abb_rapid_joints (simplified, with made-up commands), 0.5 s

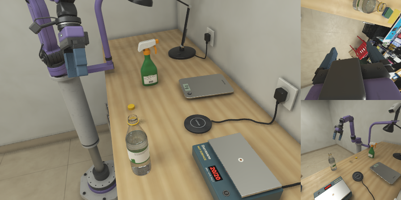R joints -1 -29 4 96 -19 59 -78, 505 146 1197, 45 -6 -89, 82 42 39, 94. Camera 1129 261 1493, -81 12 -58, 21 97 -10
MoveAbsJ [-1.0,-28.8,3.7,96.1,-18.7,59.4,-77.8], v10, fine, tool0;
g_MoveTo 94.0;

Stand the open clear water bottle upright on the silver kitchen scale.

MoveAbsJ [-4.0,-19.2,13.1,99.0,-34.5,25.9,-37.6], v300, fine, tool0;
